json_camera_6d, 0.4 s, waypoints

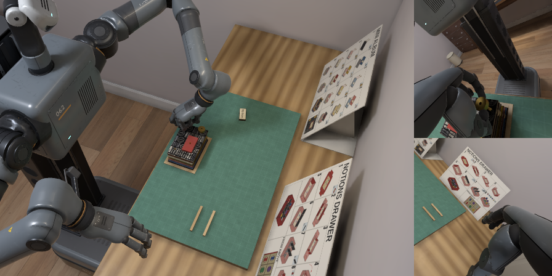R -200 232 944, -1 58 81, 99 11 -7, 96, tips 17 -13 122, 29 106 123, 6 107 125, -18 107 121. L -73 -45 1407, 0 59 81, 94 -27 19, 9, tips 16 -28 108, 25 -63 109, 6 -45 64, -13 -42 57. Base. Camera 1205, 0 -59 -81
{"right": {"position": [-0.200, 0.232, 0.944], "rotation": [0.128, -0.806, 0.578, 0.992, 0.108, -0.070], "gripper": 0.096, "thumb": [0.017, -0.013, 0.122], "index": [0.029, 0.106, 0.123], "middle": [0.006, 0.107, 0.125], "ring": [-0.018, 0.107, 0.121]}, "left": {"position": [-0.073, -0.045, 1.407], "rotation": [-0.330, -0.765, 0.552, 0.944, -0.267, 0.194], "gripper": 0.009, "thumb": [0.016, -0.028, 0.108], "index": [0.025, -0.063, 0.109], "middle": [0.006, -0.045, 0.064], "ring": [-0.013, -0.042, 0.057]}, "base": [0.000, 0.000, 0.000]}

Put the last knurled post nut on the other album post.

{"right": {"position": [-0.200, 0.232, 0.944], "rotation": [0.128, -0.806, 0.578, 0.992, 0.108, -0.069], "gripper": 0.096, "thumb": [0.017, -0.013, 0.122], "index": [0.029, 0.106, 0.124], "middle": [0.006, 0.107, 0.125], "ring": [-0.018, 0.107, 0.121]}, "left": {"position": [-0.071, -0.042, 1.416], "rotation": [-0.329, -0.768, 0.550, 0.944, -0.263, 0.198], "gripper": 0.000, "thumb": [0.018, -0.032, 0.106], "index": [0.024, -0.057, 0.106], "middle": [0.006, -0.044, 0.064], "ring": [-0.013, -0.041, 0.057]}, "base": [0.000, 0.000, 0.000]}
